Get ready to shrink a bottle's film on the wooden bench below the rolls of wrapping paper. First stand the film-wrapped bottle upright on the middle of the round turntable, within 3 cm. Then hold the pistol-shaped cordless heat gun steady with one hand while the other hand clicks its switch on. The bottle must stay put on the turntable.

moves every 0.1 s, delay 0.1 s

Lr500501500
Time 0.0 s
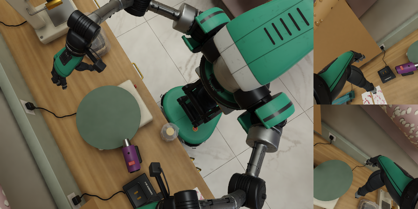C578 R434665310500600501415500447096t515488623i521606624m504606625r487607622l472604602e480667387 L493662212501600500585500553096t515512623i521394624m504394625r487393622l472396602e572673220

R509510499496500497500 L500510500504500503500t500494501i500506501m500506500r500506500l500504502
R522527496489500493500 L499526499511500507500t500489501i500511501m500512500r500512500l500509504
R531539494485499490500 L499537498516500509500t500492502i500505501m500504500r500506500l500505503
R534542494484499489500 L499539498517501509500t500480502i500510501m500506500r500506500l500504502
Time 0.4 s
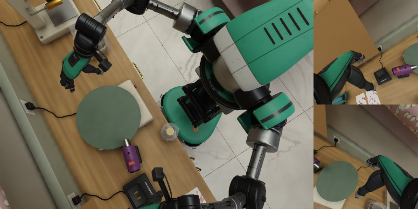C578 R441673309506599490416500446096t515488623i521606624m504606625r487607622l472604602e479672392 L492669212494599510585500553086t515504624i521403626m504402625r487402622l472402605e574679217

R534541494483499489500 L499539499517501510500t500498500i500502500l500497499
R534541494483499489500 L499539499517500510500t500490501i500506501l500502501
R534542494484499488500 L499539499517500510500t501480499i500511501m500507500
R533542494484499488500 L499540499516500510500t500500499i500501500m500501500e529533495
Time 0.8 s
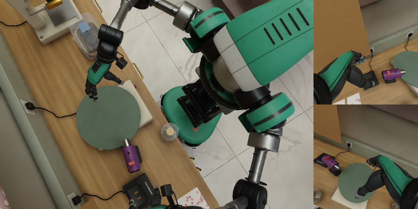C578 R456691305522592467416500445096t515488623i521606624m504606625r487607622l472604602e482685408 L491686212480592534585499552072t515494626i521408626m504405625r488405622l472402606e584696212

R533542494483499489500 L499540498516500510500t500494499i500504500m500504500e530529497
R534543494483499489500 L499540498517500510500t499517499i500492499m500497500
R534543494484499489500 L499541499517500510500i500494499
R533543494484499489500 L499541499517500509500t500512499
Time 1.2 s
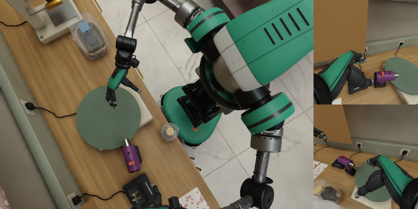C578 R471709302536576447417500444096t515488623i521606624m504606625r487607622l472604602e490694422 L490703213467576555586500552069t515493625i521410626m504408625r488405622l472404607e596710210

R533543493484499489500 L498541499516500509500
R533544493484499489500 L498541499516500510500
R530539493485499490500 L498538499515500509500
R525532493488500492500 L499532500512500507500
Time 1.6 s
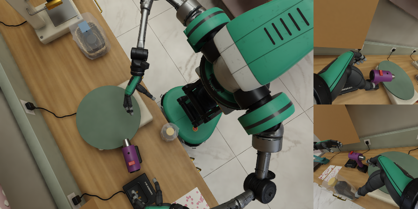C578 R486727298548555432418500443096t515488623i521606624m504606625r487607622l472604602e497698429 L489720213458555572586499551080t515501624i521406626m504406625r488405622l472404607e605723214

R522528492490499493500 L499527500511500506500
R523528490491499494500 L498527501511500506500
R523528486494499495500 L497529501511500507500
R523528483495499496500 L498530502511500507500
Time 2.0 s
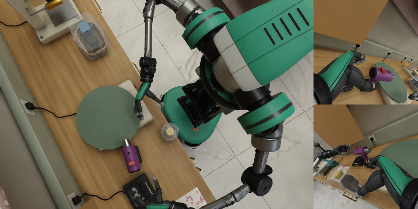C578 R496739294553539425418500442096t515488623i521606624m504606625r487607622l472604602e496704427 L488732214453538580586499551080t515501624i521406626m504406625r488405622l472404607e607733219

R516520487497500498500 L497533504513500507500
R506509495499501499500 L495537507515500508500
L491538514513500508500
L486537521510500506500e485522524
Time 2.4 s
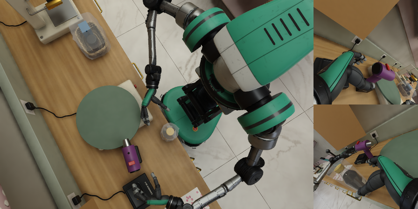C578 R501746289554534423418500442096t515488623i521606624m504606625r487607622l472604602e496717424 L486746216450515585586500550080t515501624i521406626m504406625r488405622l472404607e604744228

L488527519506500503500
L495512509502500501500
hold
hold
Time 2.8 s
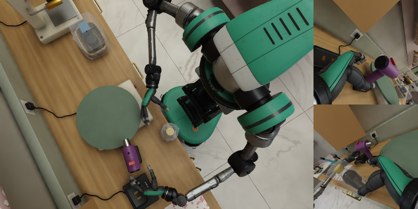C578 R501746289554534423418500442096t515488623i521606624m504606625r487607622l472604602e497717424 L482755222450507586586500550080t515501624i521406626m504406625r488405622l472404607e599751235

hold
R500500500
R502502496
R512510482e501528485
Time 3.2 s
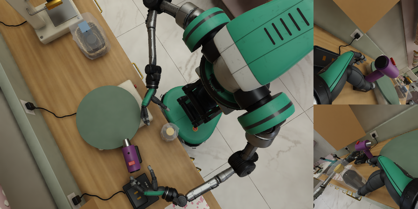C578 R501746289554534423418500442096t515488623i521606624m504606625r487607622l472604602e497717424 L482755222450507586586500550080t515501624i521406626m504406625r488405622l472404607e600751235

R521517468e506550473
R525518463500500500500e513558468
R524516466t500503501i500497501m500497500r500497500l500498501e520553469
R520513473t500505501i500495501m500495500r500495500l500497502e521542474
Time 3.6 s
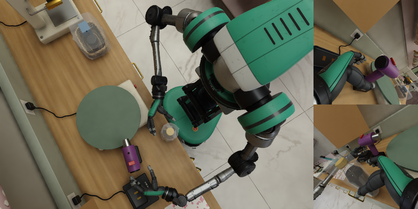C578 R510753276555534424419500442096t515488623i521606624m504606625r487607622l472604602e499735414 L482755222450507586586500550080t515501624i521406626m504406625r488405622l472404607e600751235

R514508481m500495500r500495500e518529480
R507504491t500506502i500496501l500498501
R503501497t500501500i500499500
Rm500499500
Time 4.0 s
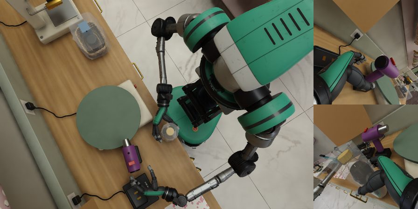C578 R514756269555534424419500442091t515494625i521600626m504601625r488601622l472601604e506748405 L482755222450507586586500550080t515501624i521406626m504406625r488405622l472404607e600751235

Rt500502500i500498500m500497500r500497500
Rt500504500i500496500m500495500r500495500 L500500500
Rt500505500i500496500m500495500r500495500
Rt500504500i500496500m500495500r500495500
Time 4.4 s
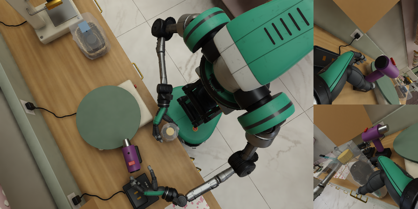C578 R515756269555534423418500442087t515496625i521597626m504598625r488599622l472601604e506748405 L482755222450507586586500550080t515501624i521406626m504406625r488405622l472404607e600751235

Rt500504500i500496500m500495500r500495500
Rt500504500i500496500m500495500r500495500
Rt500504500i500496500m500495500r500495500l500504498
Rt500499500i500496500m500495500r500495500
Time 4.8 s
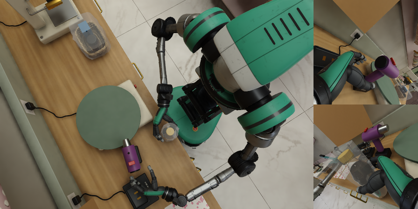C578 R515756269555534423418500442075t515501625i521591626m504591625r488592622l472601604e506748405 L482755222450507586586500550080t515501624i521406626m504406625r488405622l472404607e600751235

Ri500496500m500495500r500495500
Ri500496500m500499500r500495500
Ri500496500m500501500r500495500
Ri500496500m500501500r499500500
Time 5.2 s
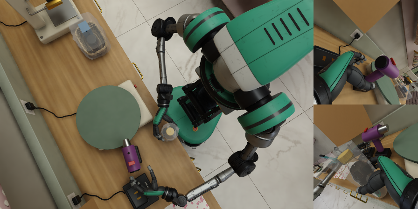C578 R514756269554534423418500442073t515499624i521587626m504589625r488586622l472604602e506748405 L482755222450507586586500550080t515501624i521406626m504406625r488405622l472404607e600751235

Rt500508501i500497500m500498500r500499500
Rt501524500i500490499m500493499r500497500l500499501
R500500501t502538497i500483499m500489499r501495500
Rt502540495i500480498m500489498r500494500
R498497501t502540494i499479497m500487498r500493500
R492487502e498498502
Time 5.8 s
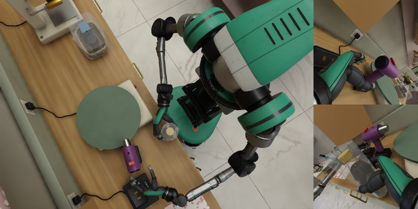C578 R515756269555534424419500442068t516504625i521585625m504588625r487587622l472603603e506748405 L482755222450507586586500550080t515501624i521406626m504406625r488405622l472404607e600751235

R485475503e497496502
R480463505i500479498e489489502
R475455507499501501500
R470455509499505501500
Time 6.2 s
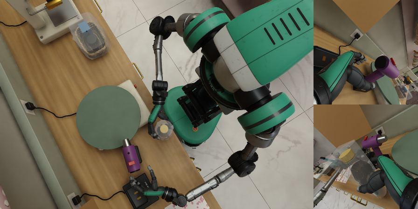C578 R507744271554534423418500442068t515504625i520585625m503587625r487586622l472603603e504745406 L482755222450507586586500550080t515501624i521406626m504406625r488405622l472404607e599751235

R465461511500509500500
R459475513500511500500
R453488514500512500500
R450496515500513500500
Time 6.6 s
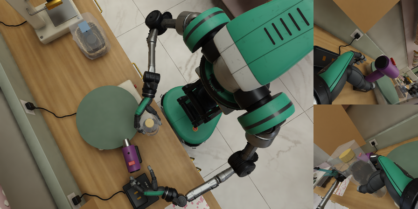C578 R490731275543534417411500454068t515504625i520585625m503588625r487586622l472603603e499738409 L482755222450507586586500550080t515501624i521406626m504406625r488405622l472404607e599751235

R449498515499513500500
R449498515499512500500t501538495r501493499
R450498515500512500500
R450498514500513501500
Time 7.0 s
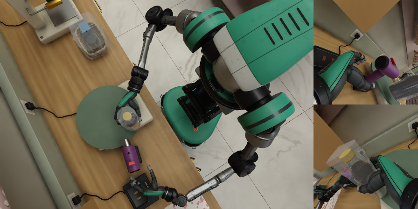C578 R467731282527534410404500471068t515504625i520585625m503588625r487586622l472603603e499735412 L482755222450507586586500550080t515501624i521406626m504406625r488405622l472404607e599751235

R450499514500512501500
R451500514500511500500
R455502513501509500500
R467509510501505500500
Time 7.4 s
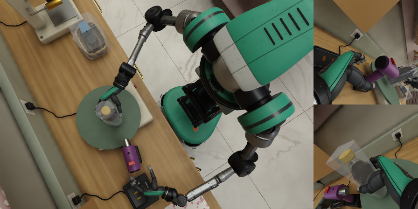C578 R445731287512534407401500488068t514504625i520585625m503588625r487587621l472603603e498735412 L482755222450507586586500550080t515501624i521406626m504406625r488405622l472404607e599751235

R480513507
R491509503
hold
hold
